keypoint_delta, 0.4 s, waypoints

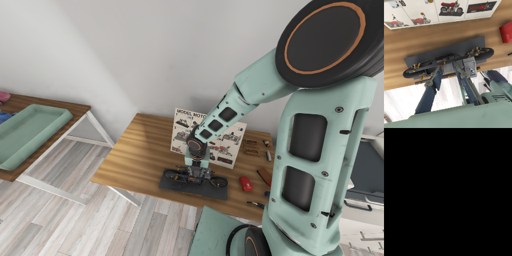R 23 645 270, 0 100 0, 99 0 -16, 36. Base. Camera 804, 0 76 65, 100 0 0

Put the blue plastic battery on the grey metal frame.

R524417497493501495506501505 B500500500
